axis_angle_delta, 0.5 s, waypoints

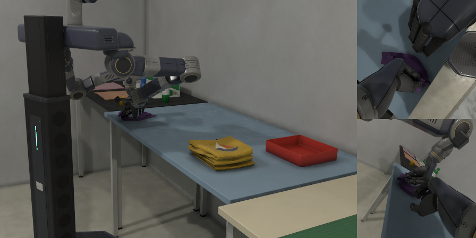R 419 52 48, 28 32 -91, 61 67 42, 20, tips 15 29 124, 21 64 125, 4 65 125, -13 65 122, -28 67 109. L 448 158 40, -41 43 -81, -56 58 59, 1, tips 15 -37 126, 22 -53 126, 4 -52 126, -13 -47 122, -28 -49 110. Base. Camera -1016 -1417 564, 75 61 -25, 64 -77 2

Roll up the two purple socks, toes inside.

right position: 0.0 0.0 0.0; gripper: 2.0; thumb: 0.0 0.0 0.0; index: 0.0 0.0 0.0; middle: 0.0 0.0 0.0; ring: 0.0 0.0 -0.1; little: 0.0 0.0 0.0
left position: 0.0 -0.1 0.0; rotation: 0.64 0.77 0.04 1.9; gripper: 0.0; thumb: 0.1 -1.8 -0.6; index: -0.1 1.0 -0.4; middle: 0.0 0.5 -0.2; ring: 0.0 -0.1 0.0; little: 0.0 0.0 0.0
base: 0.0 0.0 0.0
